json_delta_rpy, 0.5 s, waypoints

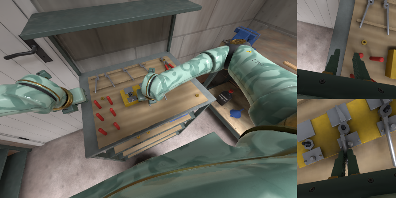R 434 -128 58, 45 -4 -89, -11 -99 -1, 7. L 474 168 120, 50 2 -87, 5 -100 0, 30. Base. Camera 156 -25 483, 52 -20 -83, -36 -93 0

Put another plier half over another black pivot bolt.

{"right": {"position": {"x": -0.2, "y": 0.0, "z": -0.5}, "grip": 0.16}}
